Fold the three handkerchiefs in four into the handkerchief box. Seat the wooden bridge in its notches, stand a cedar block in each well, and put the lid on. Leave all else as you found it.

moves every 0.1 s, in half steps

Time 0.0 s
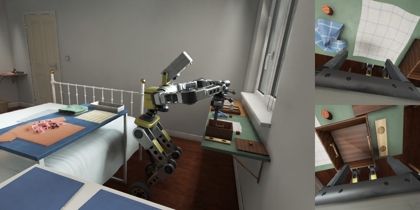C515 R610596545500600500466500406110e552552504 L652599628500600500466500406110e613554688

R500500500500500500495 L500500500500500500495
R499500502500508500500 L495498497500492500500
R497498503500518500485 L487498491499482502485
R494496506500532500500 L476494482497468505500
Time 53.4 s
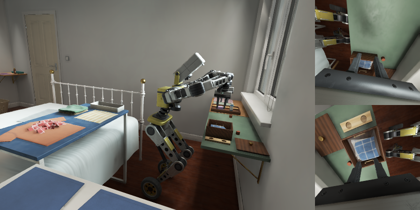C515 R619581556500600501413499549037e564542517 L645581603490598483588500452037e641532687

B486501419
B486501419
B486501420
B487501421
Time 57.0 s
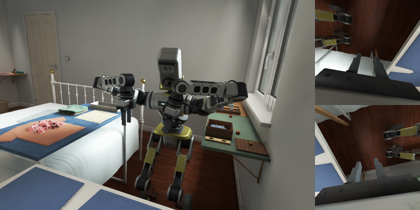C515 R466581458500600500537500593037e419542512 L516581439481598507464500407037e595532452

L498500501 B571495422
B570495423
B569495424
B568495426
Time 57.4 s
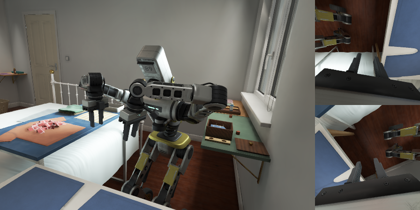C515 R432581449500600500558500581037e399542511 L475581418484598512443500418037e556532412

B566496429
B563496432
B559496435
B555497439
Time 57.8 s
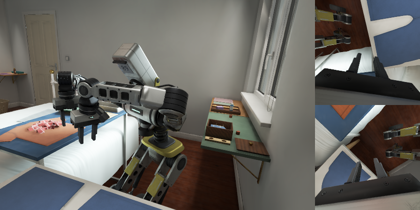C515 R400581447500600500574500567037e382542515 L436581407487598515427500432037e514532384

B551498444
B547498448
B543498453
B538498459
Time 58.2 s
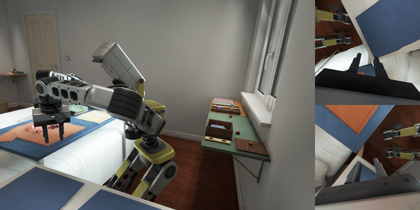C515 R374581450500600500585500553037e369542520 L402581405490598517416500446037e479532370

L502500499 B533499465
R502498499 B527500470
B521500476
B516500483
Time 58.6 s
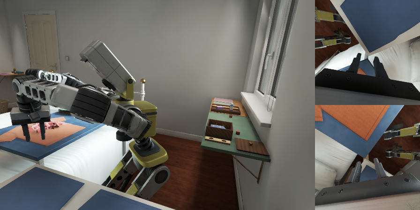C515 R362581454500600500589500546037e362542524 L387581406491598518411500454037e457532364

R502500499 L502498499 B510500490
R501500498 B504500495
B501500494
B501500486
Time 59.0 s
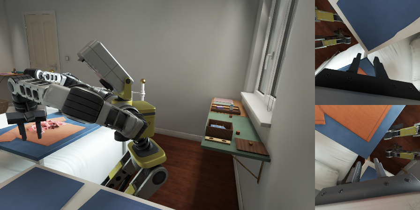C515 R360581455500600500590500544037e361542525 L384581407491598518410500456037e452532363

B503500475
R499500502 B505500464
R499500502 B506500454
L499500502 B506499446
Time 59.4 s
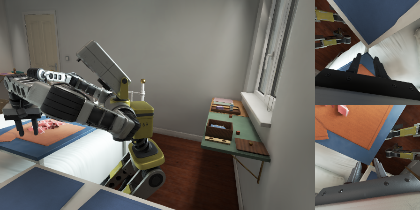C515 R357581465500600500594500534037e365542535 L375581415493598519406500465037e439532364

L499500502 B507499438
B508500432
B508500427
R500500500 B509499425
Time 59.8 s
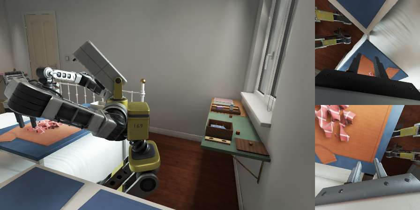C515 R353581490500600500599500512037e376542553 L360581437498598520401500488037e413532371

R501500502 L501500502 B509499423
B509499423
L500500500 B508500424
B508500428
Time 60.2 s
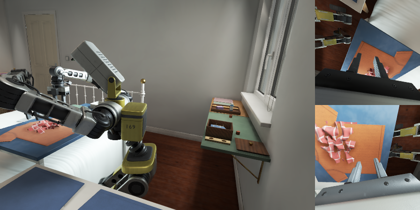C515 R356581515500600500599500488037e393542571 L350581462502598520401500511037e386532386

R500500500 B508499433
B507499439
B506500446
B505500455
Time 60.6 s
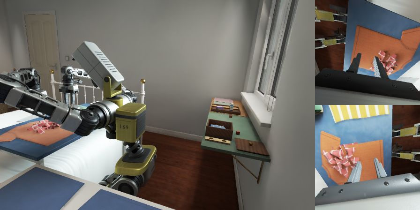C515 R361581531500600500596500472037e409542582 L346581480506598519404500527037e367532401

R499500498 L499500498 B504500464
L499500498 B503500475
R499500498 B501500486
R499500496
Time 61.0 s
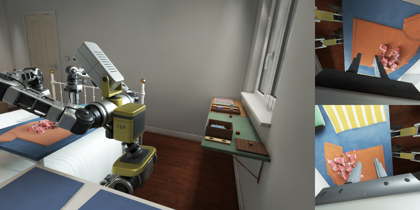C515 R365581539500600500593500464037e417542586 L346581489507598519406500535037e360532409

L501500498
hold
hold
hold
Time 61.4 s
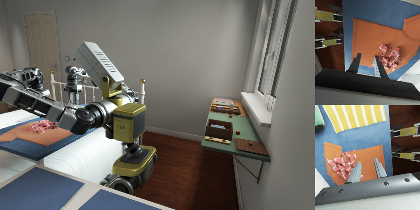C515 R365581539500600500593500464037e417542586 L346581489507598519406500535037e360532409

R481510506 L483510512502500499500
R456520514500500500497 L460520525504500499497
R429534522 L435532539506500498500
R410544528500500500496 L419540548506500498496
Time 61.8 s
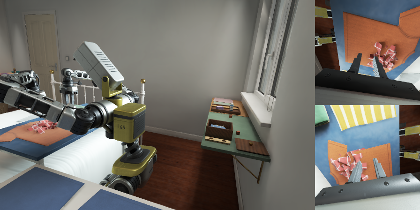C515 R356585541501600500593499464034e413544583 L338585494508597521406500535034e357536414

R399550531 L408548555508500498500
R393552533 L403550559508500498500
R402556530 L410554555508500498500e481546581
R420560525 L426558546508500500500
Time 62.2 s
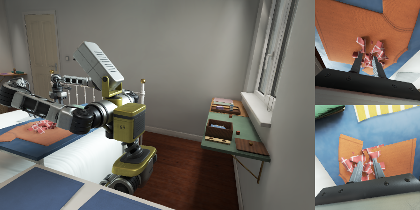C515 R332598549501600499593499464030e401552572 L316598507511596527406501535030e351546431

R452554515 L456554526
R483544505501498504497 L484544509502500501497
R498524501 L499524502501500502497
R500508500500500500500 L500508500
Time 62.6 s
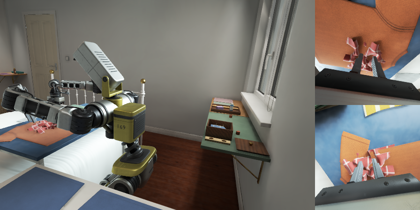C515 R328606550500600500594500465027e397557569 L312605510510595528406500535027e350552436

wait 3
R500500500
hold
hold
R500514500 L500514500
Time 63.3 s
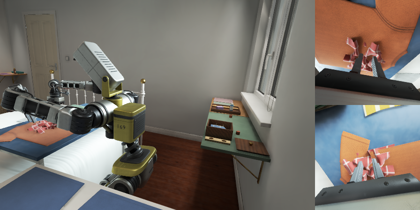C515 R328606550500600500594500465027e397557568 L312605509510595528406500535027e350552436

R500530500 L500530500
R500544500 L500544500
R500548500 L500548500
R500542500 L500544500
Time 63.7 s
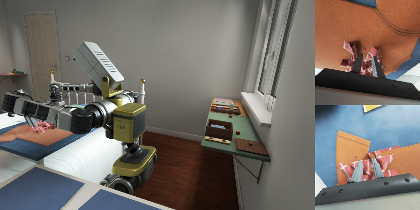C515 R328615550500600500594500465027e397561569 L312614509510595528406500535027e349556436

R500534500 L500534500
R500518500 L500518500
hold
hold
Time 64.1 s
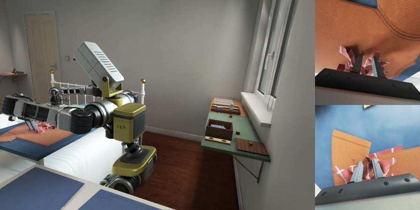C515 R328619550500600500594500465027e397563570 L312619509510595528406500535027e348558436

R500500500
R500504500 L500504500
R500510500 L500508500
R500512500 L500512500
R500512500 L500512500
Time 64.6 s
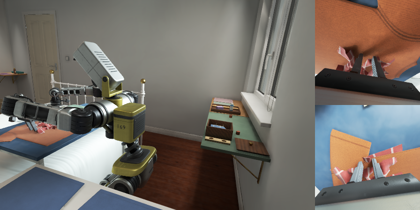C515 R328621550500600500594500465027e397564570 L312620509510595528406500535027e348559436

R500510500 L500512500
R500500500 L500498500
hold
hold
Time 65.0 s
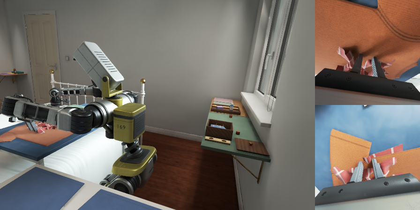C515 R328621550500600500594500465027e397564570 L312620509510595528406500535027e348559436

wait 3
R500502500 L498502501
R500504500500502500492 L498502499499500498492
L500502500
R502506501500500500490 L500504500500500500490
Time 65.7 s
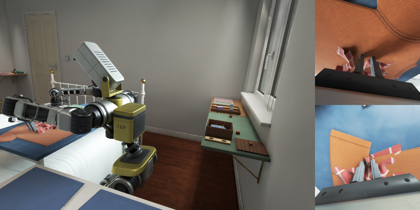C515 R327621550500600500593500464019e397564570 L312620509511595528406500535019e348559436

L500504500500500500490
R501508502500500500495 L500506500500500500492
R500506500500500500495 L500504500
L500504500500500500495
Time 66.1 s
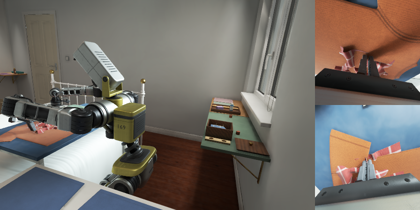C515 R328621550499600500594501465002e397564570 L312620509511595529406500535006e348559436

R501504502 L500502500
L500500500
R501502502
L498498501
R500500500
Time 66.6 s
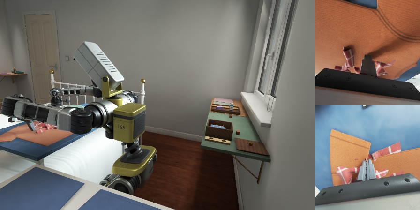C515 R328621550499600500594501465002e397564570 L312620509511595529406500535000e348559436

hold
hold
L501490502500500500508
L501480502500500500528
L501478504502502499500
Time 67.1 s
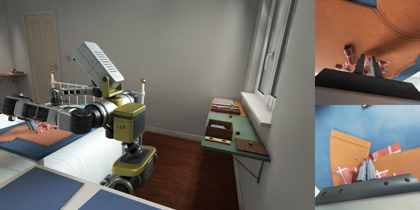C515 R328621550500600500593500465002e397564570 L312618509511595528406500535029e349558436

L502482506504502499510
L500486506504500499500
L499490502504500499500
L501496502
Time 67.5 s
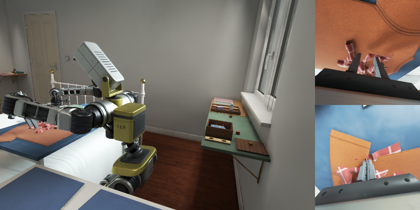C515 R328621550500600500593500465002e397564570 L312615510512594531407500536039e349557436

hold
L500500500
hold
L500502500
L500508500
L500516500
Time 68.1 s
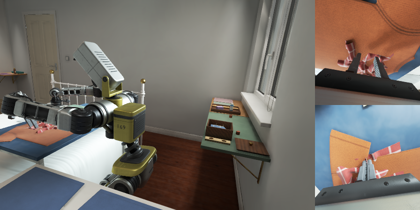C515 R328621550500600500593500465002e397564570 L312615511512594531407500536039e349558436

L500522500
L500522500
L500516500
L500508500
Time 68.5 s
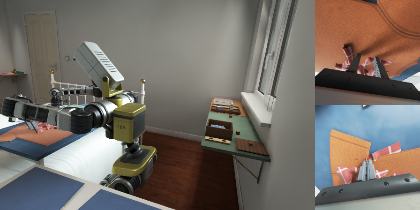C515 R328621550500600500593500465002e397564570 L312620511512594531407500536039e348560436

L500506500
L500504500500500500488
L500504500
L500504500500500500490
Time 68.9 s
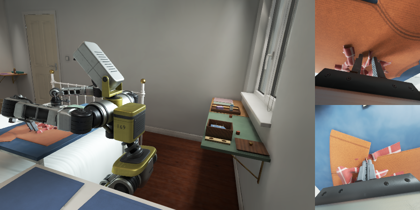C515 R328621550500600500593500465002e397564570 L312620511512594531407500536027e348560436

L500504500500500500490
L500506500500500500490
L500504500499500498490
L500504500499500498491
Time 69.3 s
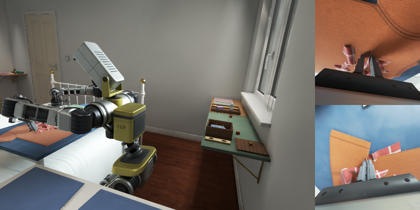C515 R328621550499600500593501465002e397564570 L312620511512594531407500536015e348560436

L500502500500500500493
hold
L500500500500500500495
hold
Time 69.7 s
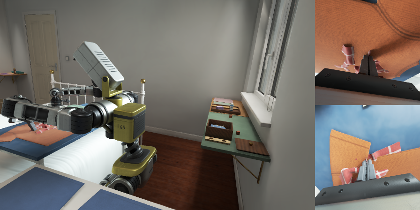C515 R328621550500600500593500465002e397564570 L312620511512594531407500536002e348560436

L500498500
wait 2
L500500500
R500498500 L500496500
R500478500 L500478500
R500452500 L501454498498500501500
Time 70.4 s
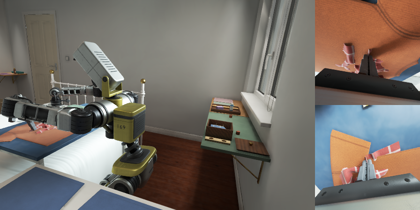C515 R328620550500600500593500465002e397563570 L312619511512594531407500536002e348559436

R506426492 L505428488496500501500
R511410482 L509410474494500502500
R518406469 L514404458490500503500
R526410461 L518408444489500504500e517438461
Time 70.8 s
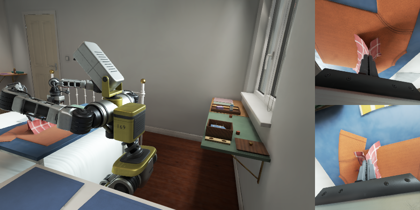C515 R330601546499600500593501464002e398554569 L314600505510596527407500536002e350549431

R530414453 L524416434487498504500
R534422446 L528424429487500504500
R541442431 L536444420490500503500
R547462421 L544462413
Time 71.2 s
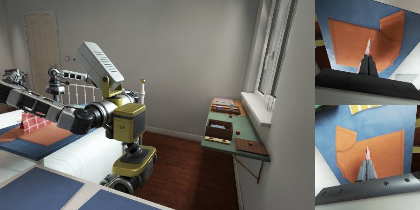C515 R336585536499600500593501464002e400545567 L319585492507598519407500535002e355539418

R549478416 L548476410
R546486419499500498500 L545486415
R537492436 L536492434
R524494457 L524494455
